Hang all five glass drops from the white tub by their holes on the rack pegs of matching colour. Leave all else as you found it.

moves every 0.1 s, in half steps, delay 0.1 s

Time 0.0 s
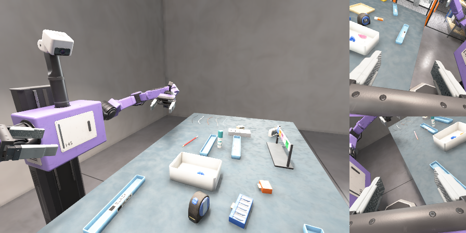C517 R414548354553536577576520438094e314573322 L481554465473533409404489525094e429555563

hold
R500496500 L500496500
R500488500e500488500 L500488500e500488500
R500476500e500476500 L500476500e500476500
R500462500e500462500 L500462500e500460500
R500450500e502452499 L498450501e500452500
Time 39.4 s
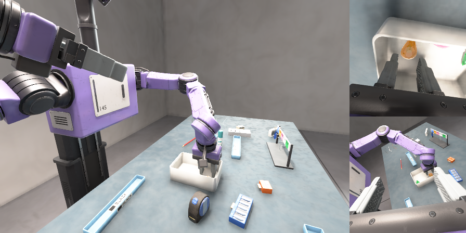C517 R469500332553536577576520438094e370525299 L531600388511597523411499545036e517520455

L500498498522498489500
L498496498531498483500
L498496498531498483500
hold
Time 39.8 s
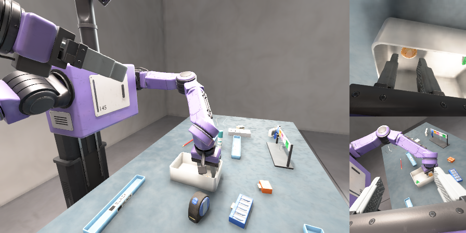C517 R469500331553536577576520438094e370525299 L531600388518591537410500544036e513518445

L500502500506500496500
L502508502492500504500
L502514502486500508500
L500520502488500506500
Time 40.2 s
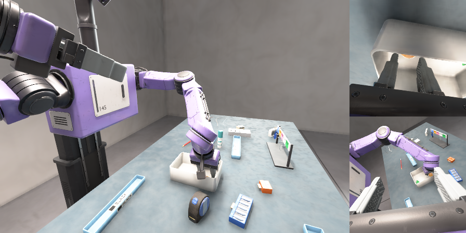C517 R469500332553536577576520438094e370525299 L531601388518591537410500544036e513518445

L500522500492500504500
L498518500
L500512500
hold
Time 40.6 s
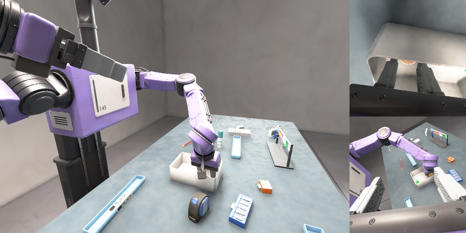C517 R469500331553536577576520438094e370525299 L531604388517593534410500544036e514521447

hold
hold
L500502500500500500492
hold
L500502500500500500492
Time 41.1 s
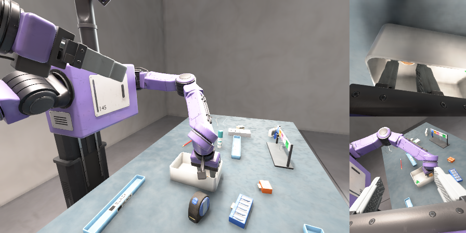C517 R469500332553536577576520438094e370525299 L531604388517593533410500544029e514521447

hold
L500498500500500500492
L500474500
L500444500
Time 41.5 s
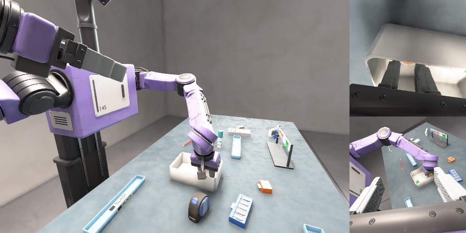C517 R469500331553536577576520438094e370525299 L531603388517593533410500544029e514520447

L502408500
L504392504500498500500
L523392519496492492500
L547408540490484486500
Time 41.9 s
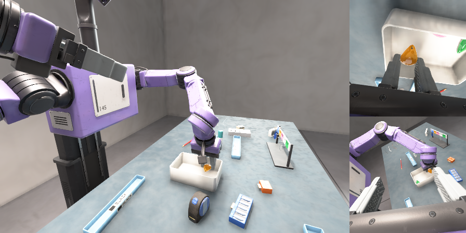C517 R469500331553536577576520438094e370525299 L532586389517593532410502543029e516509450

L574434558483472473500
L592456571475462467500
L600474577467456461500e520498613
L601484579463454461500e516514617
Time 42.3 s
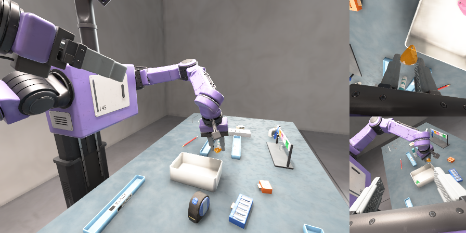C517 R469500332553536577576520438094e370525299 L547577400529593524405523523029e519504467

L601492579459454461500
L603496579459454463500
L606498578455456465500
L606502577453456468500
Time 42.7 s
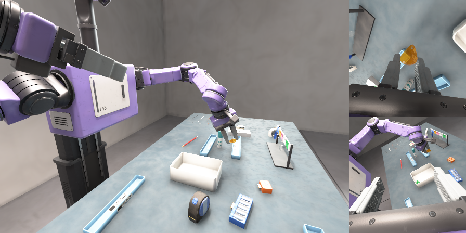C517 R469500332553536577576520438094e370525299 L565575414545589512412546488029e520508487

L606506578449458470500
L606510575447458472500
L606512576445460472500
L606516573445462474500
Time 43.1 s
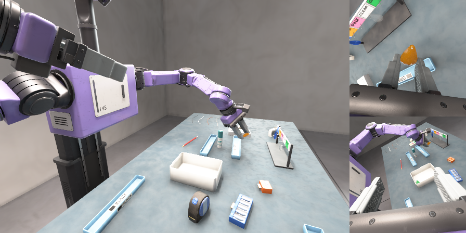C517 R469500332553536577576520438094e370525299 L583577427558581498428550451029e516515503

L608520572443464478500
L608526568439464480500
L608532566437466482500
L604538559436468484500e481560517
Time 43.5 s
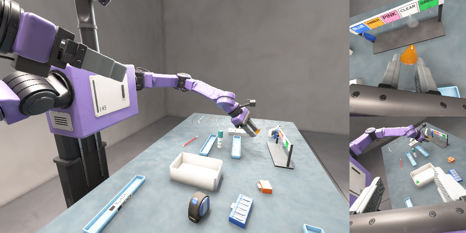C517 R469500332553536577576520438094e370525299 L602581440570570485449534421029e512523511

L594544549438474486500e488558504
L583550537442476488500e492560488
L567548520452482490500
L552542506466488495500
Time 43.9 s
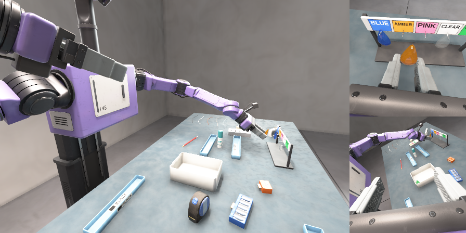C517 R469500332553536577576520438094e370525299 L618589447577558474463507407029e511533510

L536530495482494497500
L524516491492498498500
L514506490
L508502494
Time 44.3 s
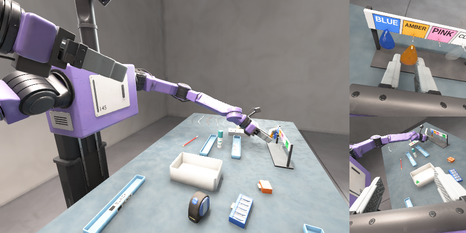C517 R469500331553536577576520438094e370525299 L623593446579554471466500406029e512537505

hold
hold
hold
L502500498
L504500498
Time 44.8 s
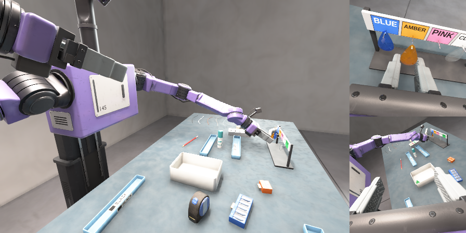C517 R469500332553536577576520438094e370525299 L623593446579554471466500406029e512537504

L506502496
L506502498
L508500496
L508500498
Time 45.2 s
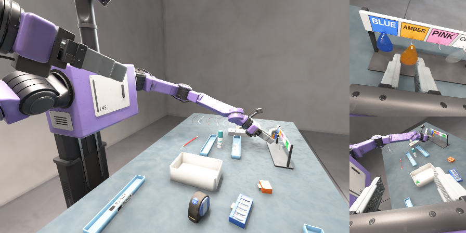C517 R469500332553536577576520438094e370525299 L625593446579554471466500406029e513537503

L508500496
L506500496
L506500498
hold
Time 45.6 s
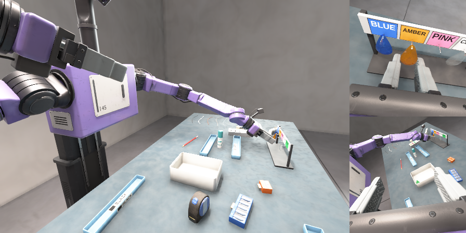C517 R469500332553536577576520438094e370525299 L626593445579554471466500406029e514537501

hold
hold
L502500498500500500505
L508500496
L508502496
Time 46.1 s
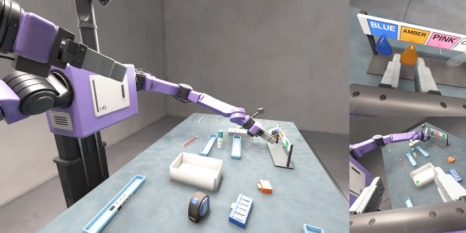C517 R469500332553536577576520438094e370525299 L627593445579554471466500406029e514537500

L508502498500500500510
L502500498500500500506
L502498500
hold
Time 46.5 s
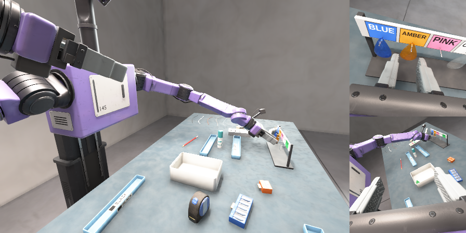C517 R469500332553536577576520438094e370525299 L628594444579554471466500406035e514537499

L498500502
L482496507
L464486511502500502500
L446464508502500504500
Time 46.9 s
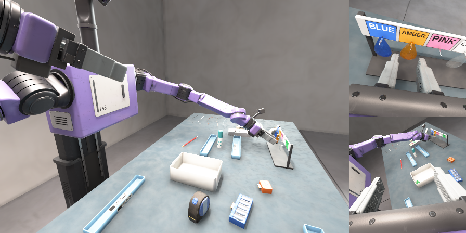C517 R470500331553536577576520438094e370525299 L625593445579555471466500406035e513536502

L434446496504500508500
L421440477506502514500
L407444463509502518500
L400456453511502522500
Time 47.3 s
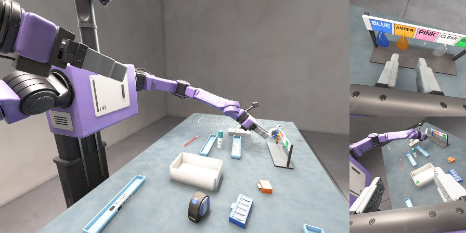C517 R469500332553536577576520438094e370525299 L612583443575560473465501406035e510530513

L396462447511502524465
L394472443511502526500
L392476440511504524500e506478496
L392482438511504524500e510484486
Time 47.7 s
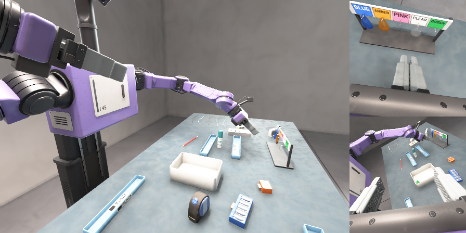C517 R469500332553536577576520438094e370525299 L594578433565572476464502407000e510524514

L392486436511504524500e513488480
L392488434511502526500
L392492434511502526500
L392494434511502524500
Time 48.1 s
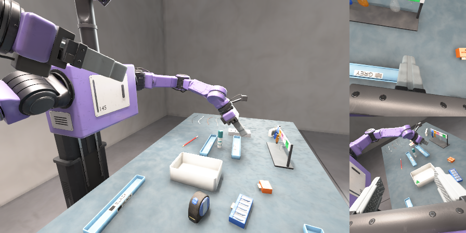C517 R469500332553536577576520438094e370525299 L575575422554582480462503407000e513522510

L392496434511504524500
L392500432511504524500
L392500432511504526500
L392506432511504526500
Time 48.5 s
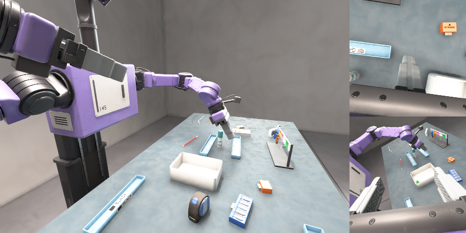C517 R469500332553536577576520438094e370525299 L556575411541590485460503408000e517519501

L394506434511504524500
L396510435511504524500e516506427
L396512435511502524500e513510420
Re500500500 L398518433509502524500e511512418
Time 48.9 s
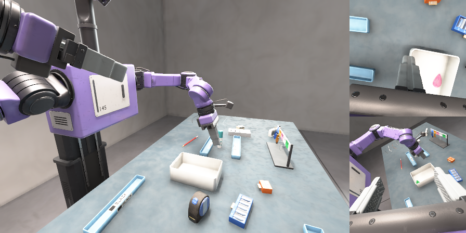C517 R469500331553536577576520438094e370525299 L538576399528596490458503409000e520519488

L400524435509502524500
L408530441509504524500
L420528447509504524500
L435534460507504524500
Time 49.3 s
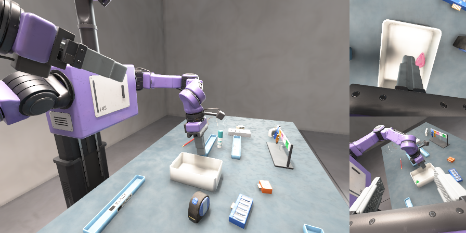C517 R469500331553536577576520438094e370525299 L522581388513599496456502410000e521521474

L451536468507504522500
L469536481505502518500
L482530489504502512500
L492520496502500508500
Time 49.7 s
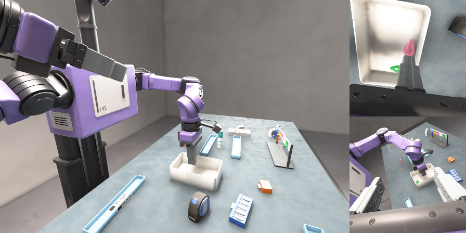C517 R469500331553536577576520438094e370525299 L515587384501600500454500411000e520525468

hold
hold
hold
L502518500
L504538498
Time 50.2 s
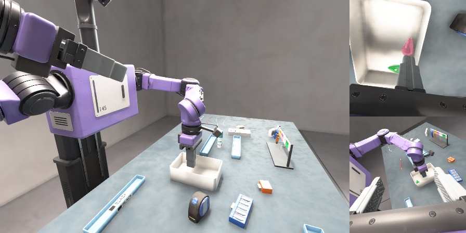C517 R469500331553536577576520438094e370525299 L514588384500600500454500411000e520526467

L502556500
L502558500
L500552500
L500540500
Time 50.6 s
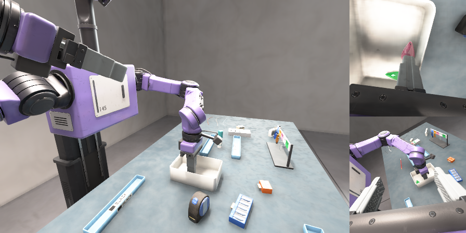C517 R469500331553536577576520438094e370525299 L515599383500600500454500411000e519531466

L500528500
L500518500
hold
L500504502
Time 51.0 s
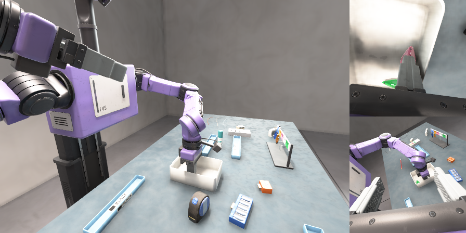C517 R469500331553536577576520438094e370525299 L515602383500600500454500411000e518533466

L508504510
L513504518
L521504527
L521504529
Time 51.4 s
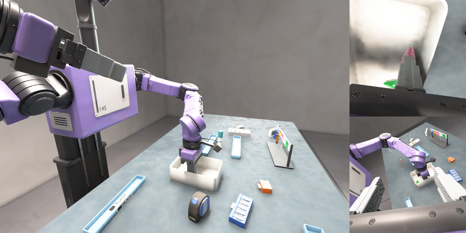C517 R469500331553536577576520438094e370525299 L516602385500600500454500411000e518533469

L517504521
hold
L502498502
L498492500502500502536
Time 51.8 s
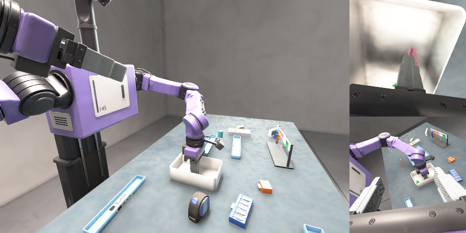C517 R469500332553536577576520438094e370525299 L518602388500600499454499411000e519533471

L494490500511500518500
L488488502521500537500
L484490503526500551500
L484490505526500553500
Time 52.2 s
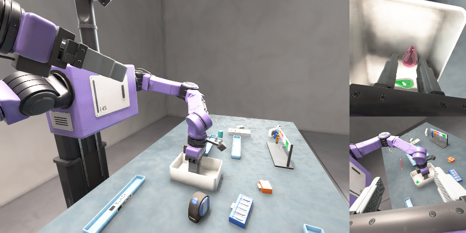C517 R469500332553536577576520438094e370525299 L517601388487599507454500411036e518531465

L488492504519500537500
hold
L498498502502500504500
hold
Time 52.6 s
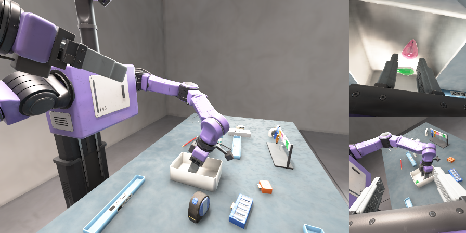C517 R470500331553536577576520438094e370525299 L515600389467593517454500411036e517531460

hold
L500514498500498500500
L498526498
L498528498
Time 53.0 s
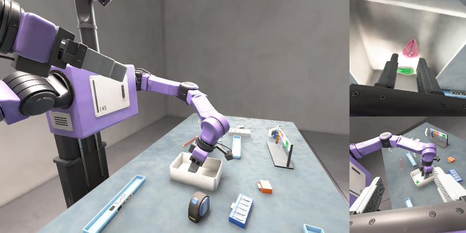C517 R469500331553536577576520438094e370525299 L515601389467593517455500411036e517532460

L498520500
L500510500
hold
hold
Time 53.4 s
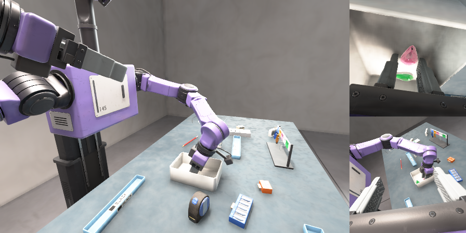C517 R469500332553536577576520438094e370525299 L515604389466593517455500411036e517533459

hold
L500502500500500500492
hold
hold
L500502500500500500492
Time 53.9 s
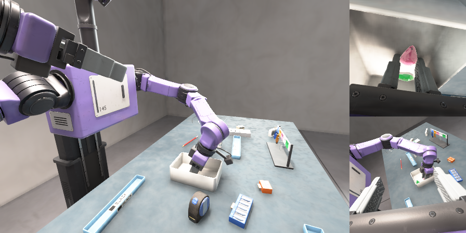C517 R469500332553536577576520438094e370525299 L515604389467593517455500411029e517533459

hold
L500502500500500500492
L500498500
L500476500
L500446500
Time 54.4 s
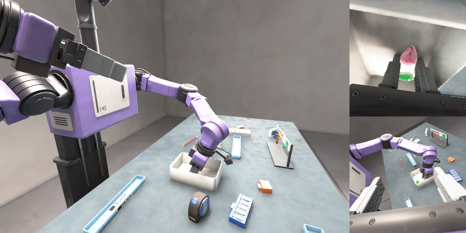C517 R469500331553536577576520438094e370525299 L515603389467593517455500411029e517533459

L500412500e512460510
L504396502e512452512
L522396513498500496500e513446522
L545408525496500490500e513448538
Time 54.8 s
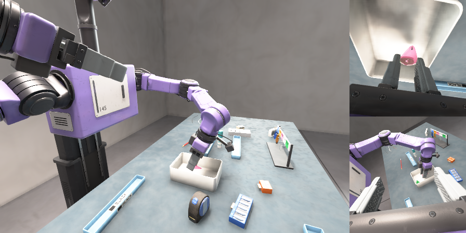C517 R469500331553536577576520438094e370525299 L516587389467593516455500411029e519525462

L573432542493498480500e514450554
L592454553489498472500e512462566
L604472559487498464500e507474580
L608480560485498459500
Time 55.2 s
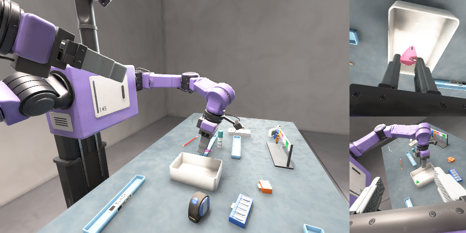C517 R469500331553536577576520438094e370525299 L531577397482598510456501410029e521518473

L608488560485496459500
L610494560485496459500
L610498560485496459500
L610500560483498459500
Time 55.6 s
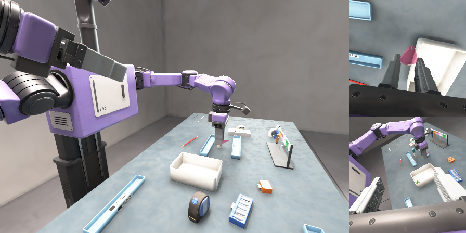C517 R469500331553536577576520438094e370525299 L550575408506600501459504409029e520516487

L610502558483498459500
L610506558483498459500
L610510558483496459500
L610512558481496459500
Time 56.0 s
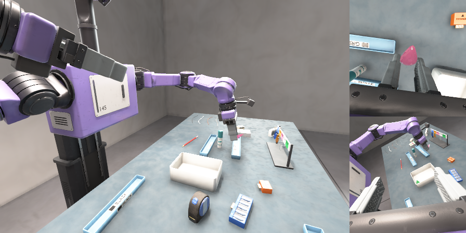C517 R469500332553536577576520438094e370525299 L569576418530595492461504408029e518519499

L612514556481496459500
L612518554481498459500
L612524552481498459500
L610528550481498459500
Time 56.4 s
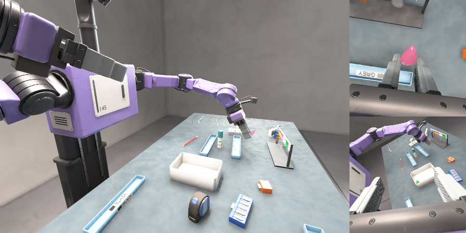C517 R469500332553536577576520438094e370525299 L589579428552584482464503407029e514523507

L608532548479498459500e483546519
L605538543479498459500
L595546535481498461500
L583548525483498465500
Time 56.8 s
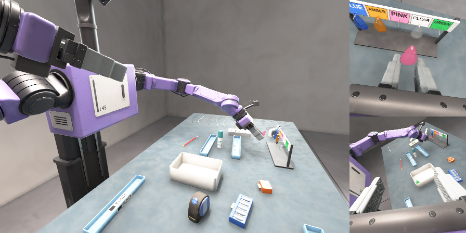C517 R469500332553536577576520438094e370525299 L608585436570566475465501406029e512531509

L564546510487500474500
L548540500491500482500
L532528493494500490500
L524514491
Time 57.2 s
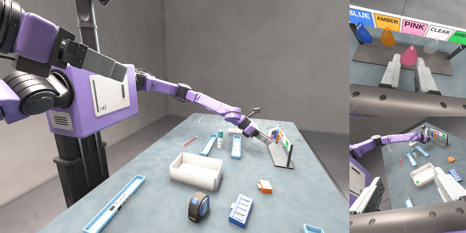C517 R470500332553536577576520438094e370525299 L618592437578555471465499406029e512538504

L514506492
hold
hold
L500500500
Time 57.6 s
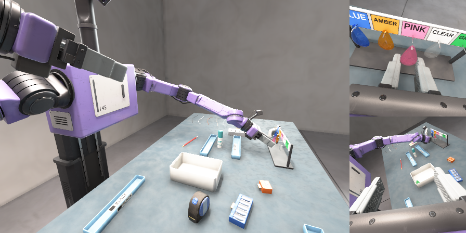C517 R469500332553536577576520438094e370525299 L619593436579555471465499406029e513538501

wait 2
L502498500
L504496498
hold
L504498498
hold
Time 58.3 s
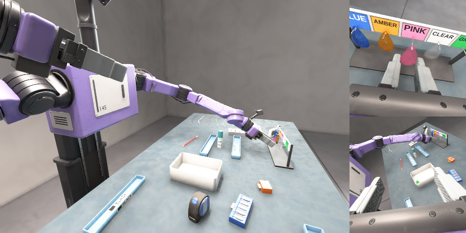C517 R469500332553536577576520438094e370525299 L620593436578555471466499406029e513538501

hold
hold
L500500498
L502502498
L506502496
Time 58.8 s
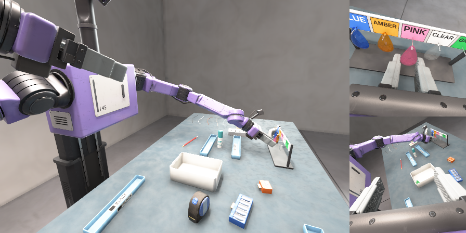C517 R469500332553536577576520438094e370525299 L620593435578555471466499406029e513538500

L508502498
L508500498
L508500498
hold
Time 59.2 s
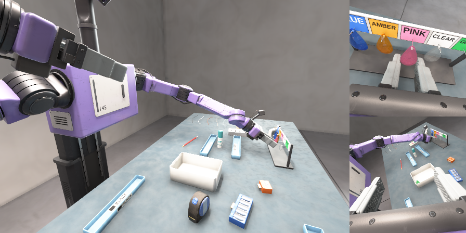C517 R469500332553536577576520438094e370525299 L622593435578555471466499406029e514538499

hold
hold
L504500498500500500505
L508502496
L508502496
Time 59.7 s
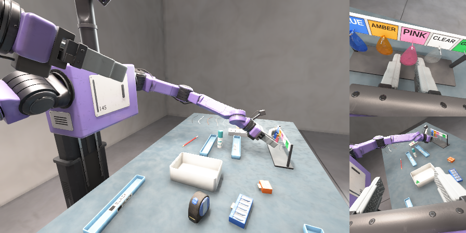C517 R469500332553536577576520438094e370525299 L623593435578555471465499406029e514538497

L506500498500500500510
L504500498500500500506
hold
L500500500
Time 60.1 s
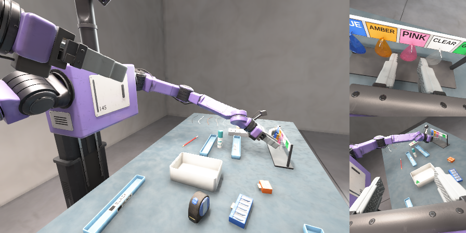C517 R469500332553536577576520438094e370525299 L624593434578555471465499406035e515538496

L496498502
L482494507
L464486513500498502500
L448466510496496506500
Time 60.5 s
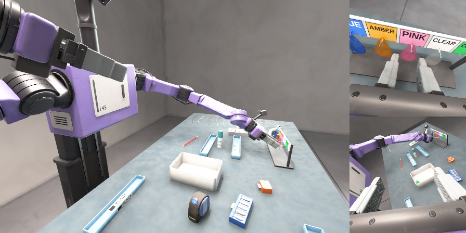C517 R470500331553536577576520438094e370525299 L622593435578555471465499406035e514538500

L436448502492492514500
L420440489489488522500
L405444479487484528500
L393456468485480532500e489476536
